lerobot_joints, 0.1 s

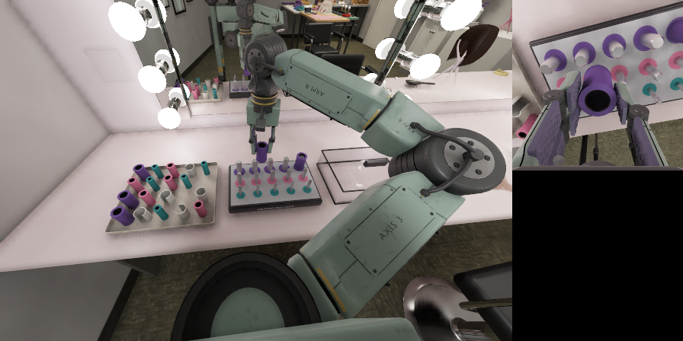R joints 68 106 -71 111 -67 101 -119, 644 -68 177, 0 1 -100, -24 -97 -1, 36. Torso joints 567. Base. Head -6 49. Camera 234 -8 534, 66 -7 -75, -10 -100 0
{"j1.pos": 68.2, "j2.pos": 106.2, "j3.pos": -70.6, "j4.pos": 110.7, "j5.pos": -67.1, "j6.pos": 101.3, "j7.pos": -118.7, "grip.pos": 30, "t1.pos": 567.4, "forward.pos": 0.0, "left.pos": 0.0, "turn_left.pos": 0.0, "pan.pos": -5.7, "tilt.pos": 48.8}

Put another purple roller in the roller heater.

{"j1.pos": 71.8, "j2.pos": 105.7, "j3.pos": -71.6, "j4.pos": 107.1, "j5.pos": -69.5, "j6.pos": 102.0, "j7.pos": -133.8, "grip.pos": 27, "t1.pos": 567.7, "forward.pos": -0.2, "left.pos": 0.0, "turn_left.pos": 0.0, "pan.pos": -5.7, "tilt.pos": 48.8}
